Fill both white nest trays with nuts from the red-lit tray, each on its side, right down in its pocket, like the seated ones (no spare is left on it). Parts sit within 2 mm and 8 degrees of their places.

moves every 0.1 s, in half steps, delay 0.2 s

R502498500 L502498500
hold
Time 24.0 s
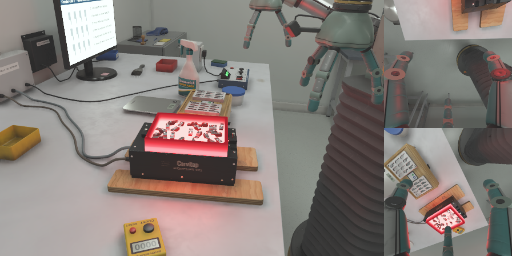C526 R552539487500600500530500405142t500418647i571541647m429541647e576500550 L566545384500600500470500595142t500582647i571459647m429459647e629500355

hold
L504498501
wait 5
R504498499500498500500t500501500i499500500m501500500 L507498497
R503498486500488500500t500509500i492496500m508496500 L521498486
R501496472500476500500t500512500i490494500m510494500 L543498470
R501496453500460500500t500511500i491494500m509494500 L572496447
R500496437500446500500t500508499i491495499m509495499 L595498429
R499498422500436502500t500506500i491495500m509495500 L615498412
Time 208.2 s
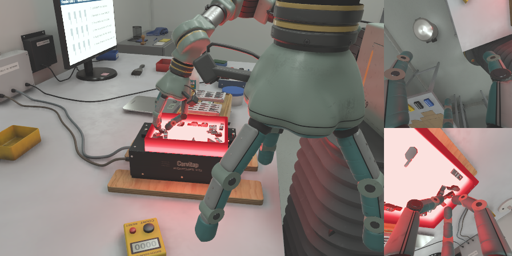C526 R479588432468595498405468494019t500482647i514509646m485509647e538509488 L521545304500600500504500600142t500582647i571459647m429459647e576507265

R510510502t500499500
R513506505
R513504505t500496502
R515504505t500494503
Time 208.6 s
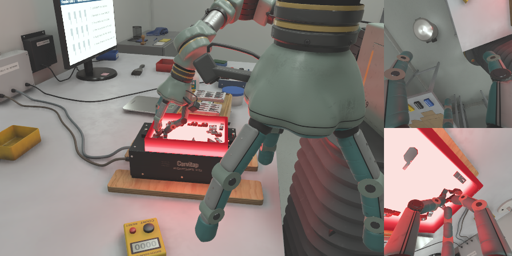C526 R480590432467594498406467493015t500487645i514509646m485509647e538510488 L521545304500600500504500600142t500582647i571459647m429459647e576507265

R518502503t500493503
R518502503t500491504
R515502505t500491504
R513496505t500498501
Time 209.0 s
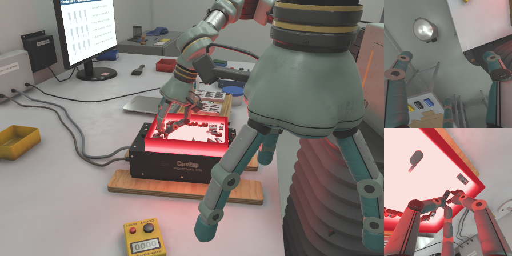C526 R482590432467594498406467493017t500485645i514509646m485509647e538510489 L521545304500600500504500600142t500582647i571459647m429459647e576507265

R516488503t500502499
R516478503t500503499
R512466502t500503499
R506454503497508495500
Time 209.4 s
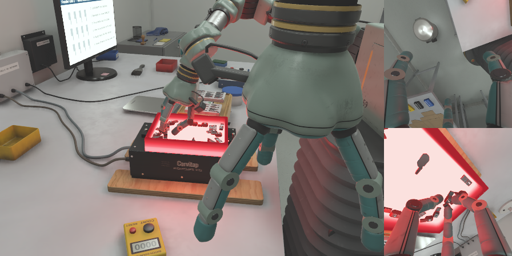C526 R484590433467595498406467493019t500481647i514509646m485509647e539510490 L521545304500600500505500600142t500582647i571459647m429459647e576507265

R502446502494518489500
R500452502492538476500
R498464500490556466500
R496484499489566461500
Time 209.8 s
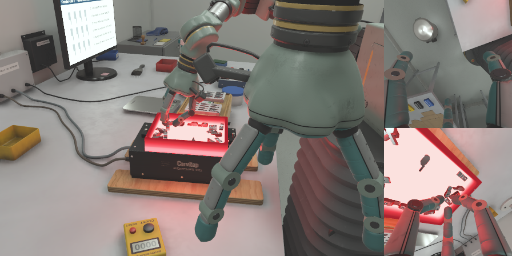C526 R485583433471596498404471500018t500483647i514509646m485509647e540506490 L521545304500600500504500600142t500582647i571459647m429459647e576507265

R496502499491566462500
R496516501496556467500
R498524502499542475500
R500524502499526485500
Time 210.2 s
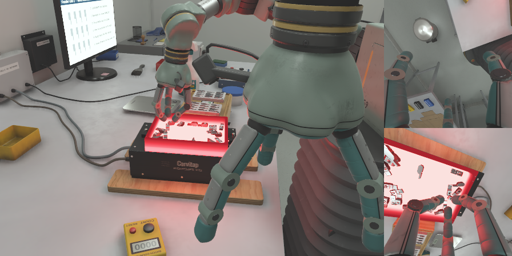C526 R484581433491600499406491534018t500483647i514509646m485509647e538506484 L521545304500600500504500600142t500582647i571459647m429459647e576507265

R502518502500514492500
hold
R504502503
hold
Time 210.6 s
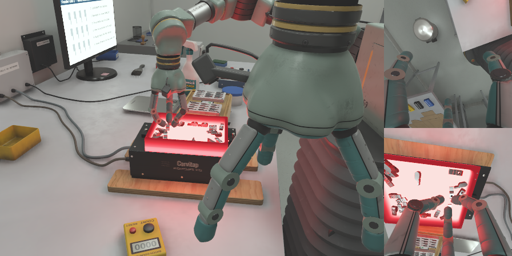C526 R484585433500600500412500548018t500483647i514509646m485509647e535510480 L521545304500600500505500600142t500582647i571459647m429459647e576507265

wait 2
R500498502500488508500
R496498501501474516500
R492496500503456527500
R488496500503442535500
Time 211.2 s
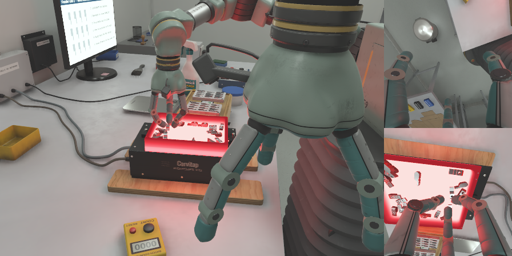C526 R484586433500600500412500548018t500483647i514509646m485509647e535510480 L521545304500600500504500600142t500582647i571459647m429459647e576507265

R486494499508432542500
R486498499512430545500
R490510500512446535500
R496524499
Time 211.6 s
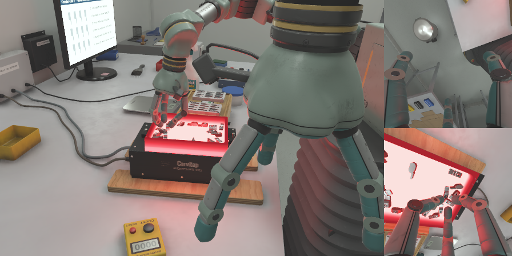C526 R481585433482598500404482521018t500483647i514509646m485509647e537509484 L521545304500600500504500600142t500582647i571459647m429459647e576507265

R500530500
R502528502
R506518501
R510510502
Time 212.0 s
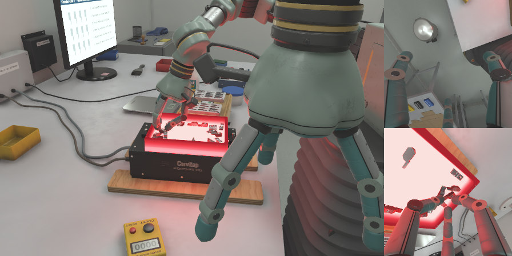C526 R479588432468595499405468497018t500483647i514509646m485509647e538509487 L521545304500600500504500600142t500582647i571459647m429459647e576507265

R514506503t500497501
R514504503t500495502
R516502503t500493503
R516502503t500492504
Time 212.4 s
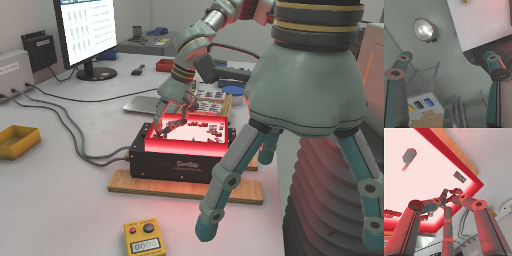C526 R480590432467594499406467496015t500488644i514509646m485509647e538510487 L521545304500600500504500600142t500582647i571459647m429459647e576507265

R518502503t500491504
R516504503t500491504
R516496503t500499500
R516488503t500503499
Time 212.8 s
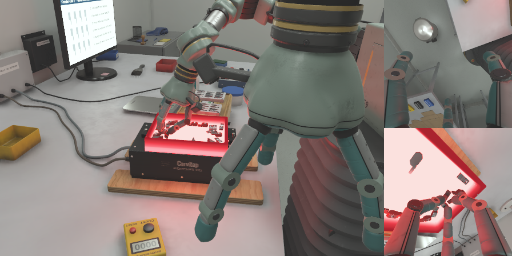C526 R482591432467595499406467496019t500482647i514509646m485509647e538510488 L521545304500600500504500600142t500582647i571459647m429459647e576507265

R514476503
R512466502
R506452501497508495500t500501499
R502444502494518491500
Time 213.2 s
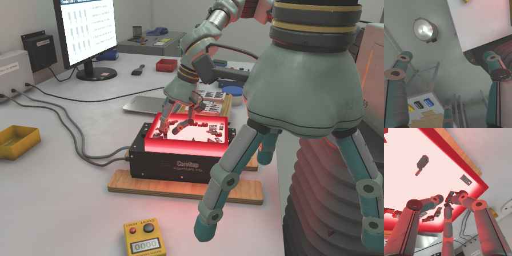C526 R484590433468595499405468497019t500482647i514509646m485509647e539509489 L521545304500600500505500600142t500582647i571459647m429459647e576507265

R498448502490538478500
R498460502488556467500
R496480501490566459500
R496502501492568460500
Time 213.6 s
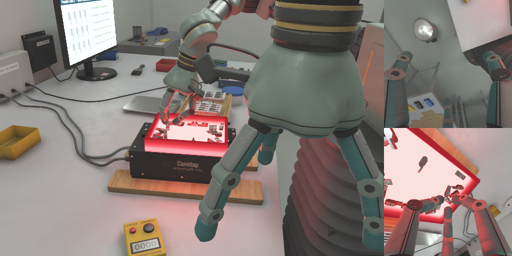C526 R485582433472596499404472506018t500483646i514509646m485509647e540505489 L521545304500600500504500600142t500582647i571459647m429459647e576507265

R496520501494556466500
R500530502497542475500
R502528502499526485500
R504520503
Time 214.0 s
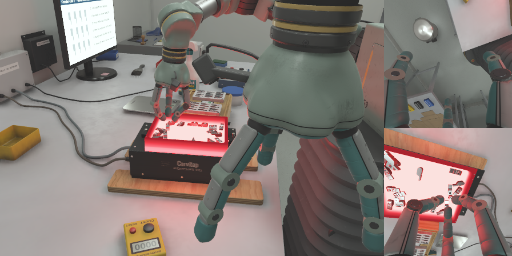C526 R484581433493600500409494541018t500483646i514509646m485509647e537507482 L521545304500600500504500600142t500582647i571459647m429459647e576507265

R502510502
hold
hold
hold
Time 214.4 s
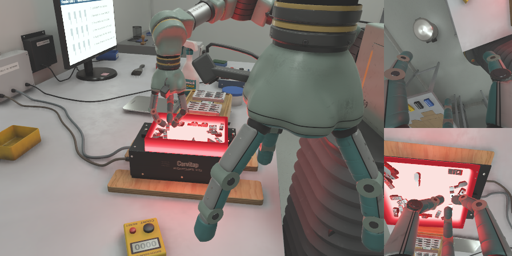C526 R484585433500600500414500551018t500483646i514509646m485509647e535510480 L521545304500600500505500600142t500582647i571459647m429459647e576507265

R517492505499512496500
R537484511498528489500
R562480518495548483500
R581480526496564477500
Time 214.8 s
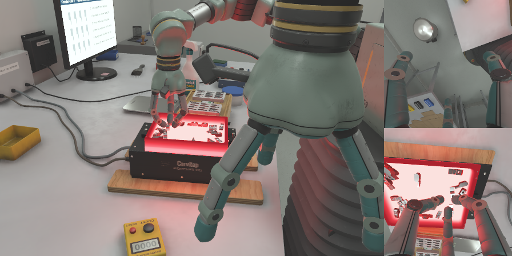C526 R485585433501600500416501554018t500483646i514509646m485509647e535510480 L521545304500600500504500600142t500582647i571459647m429459647e576507265

R598484529498576471500
R606488533501582465500e528494556
R602492530503580466500
R591496526504572468500
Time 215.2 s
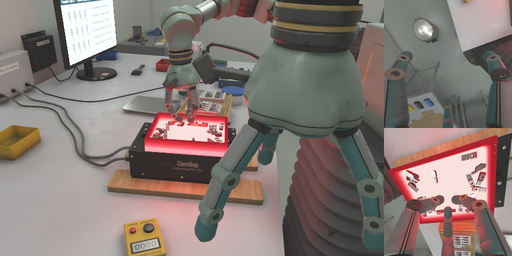C526 R498583436513599495441512580018t500483646i514509646m485509647e538508487 L521545304500600500504500600142t500582647i571459647m429459647e576507265

R573500521505558473500
R558506517506542479500
R537508511505526487500
R523508509502514492500
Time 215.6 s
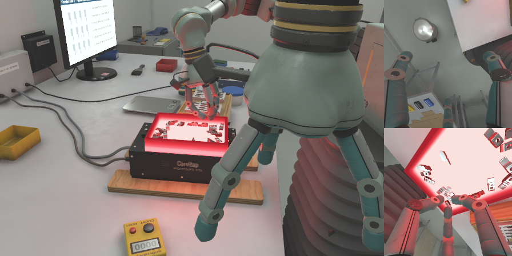C526 R512582440527596489478517596018t500483646i514509646m485509647e543508496 L521545304500600500505500600142t500582647i571459647m429459647e576507265

R511504504501508496500
hold
hold
hold
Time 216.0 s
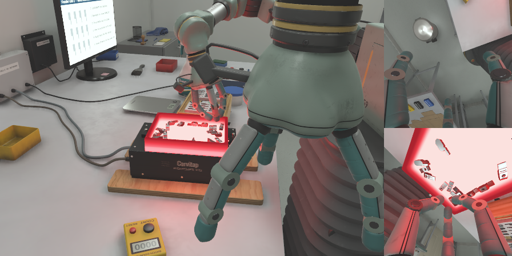C526 R516584441530595488488516598018t500483646i514509646m485509647e544509499 L521545304500600500504500600142t500582647i571459647m429459647e576507265

hold
R490492498496486507500
R476488495495472517500
R459486490491452527500
R448486486491438535500
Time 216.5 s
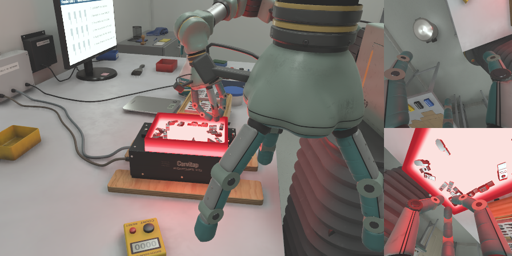C526 R515583441529595488485517597018t500483646i514509646m485509647e544509499 L521545304500600500504500600142t500582647i571459647m429459647e576507265

R436488483492424541500
R428490482495414546500
R426492481499408549500
R425494479505406550500
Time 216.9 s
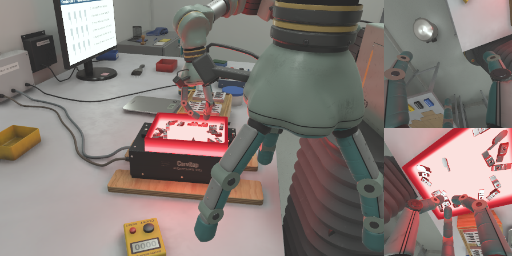C526 R506582439514599491449515585018t500483646i514509646m485509647e543508496 L521545304500600500504500600142t500582647i571459647m429459647e576507265

R424496481511406549500
R424500481515408546500
R430502482518416542500
R440504484519428536500
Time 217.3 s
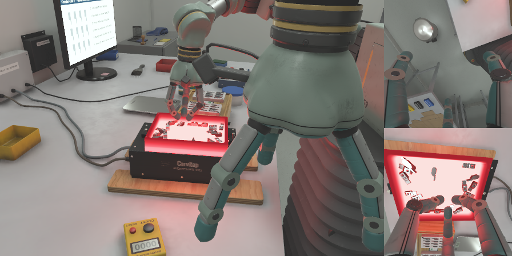C526 R492581436490599495412493547018t500483646i514509646m485509647e542506493 L521545304500600500504500600142t500582647i571459647m429459647e576507265

R453506489517442530500
R465506491514456521500
R478506496509472514500
R488506498506484509500
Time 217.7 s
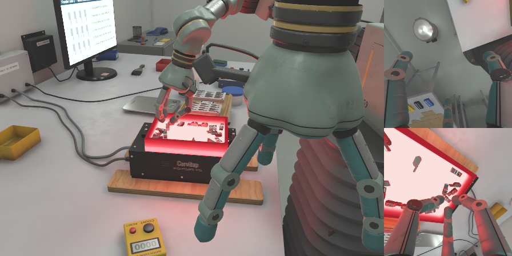C526 R482582433472596498404472508018t500483646i514509646m485509647e540506489 L521545304500600500504500600142t500582647i571459647m429459647e576507265

hold
hold
hold
R502498502
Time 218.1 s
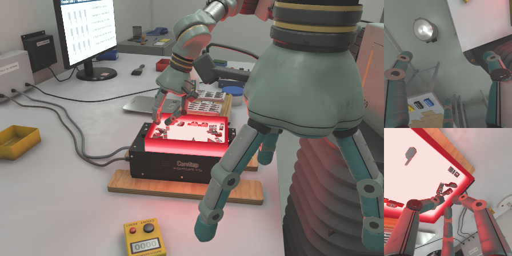C526 R479583432467595499406467497018t500483646i514509646m485509647e539506487 L521545304500600500504500600142t500582647i571459647m429459647e576507265

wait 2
R502504500500490500500
R502510500500484500500
R502524500500484500500
R502532502
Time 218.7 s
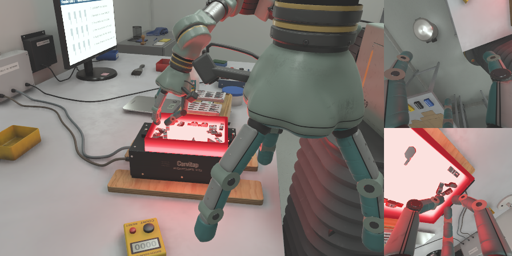C526 R479584432467595499406467496018t500483646i514509646m485509647e539507487 L521545304500600500504500600142t500582647i571459647m429459647e576507265

R502534502
R504528503
R506516501
R510508502t500499501
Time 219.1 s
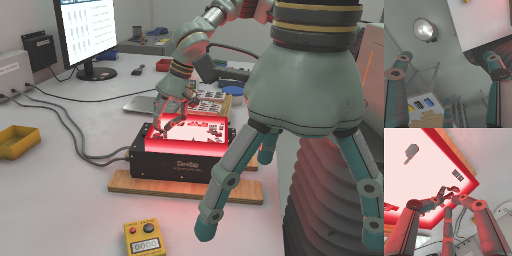C526 R479588432468595496406468489018t500483646i514509646m485509647e538510488 L521545304500600500504500600142t500582647i571459647m429459647e576507265

R512506502t500497502
R513504505
R516502503t500494503
R516502503t500492504
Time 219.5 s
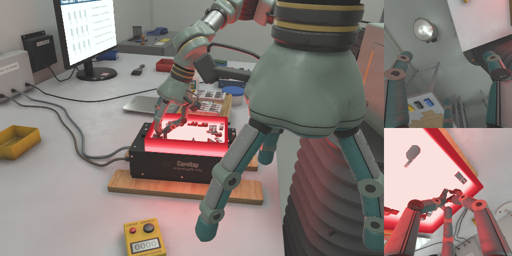C526 R480590432467594496406467489015t500487644i514509646m485509647e538511489 L521545304500600500504500600142t500582647i571459647m429459647e576507265

R517502505t500491504
R515502505t500490504
R513496505t500499500
R514488503t500502499
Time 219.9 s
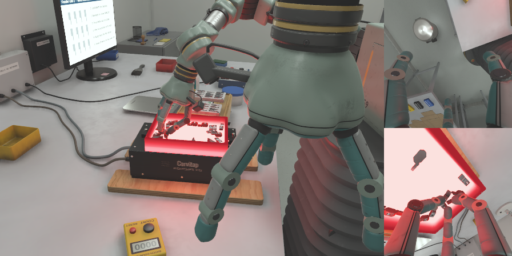C526 R482591432468595496406467489018t500482647i514509646m485509647e538510489 L521545304500600500504500600142t500582647i571459647m429459647e576507265

R514476503t500504499
R512466502
R508454502499508496500
R504448503496518489500
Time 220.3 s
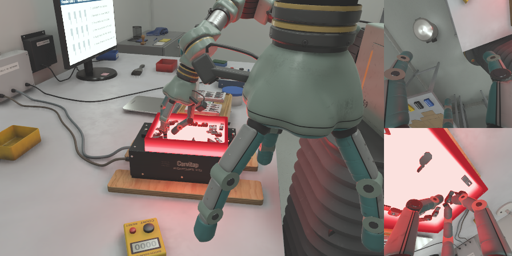C526 R484590433468595496406467489019t500482647i514509646m485509647e539509491 L521545304500600500505500600142t500582647i571459647m429459647e576507265

R500452502492538476500
R496464501490556466500
R494482501492566460500
R496500499494566460500
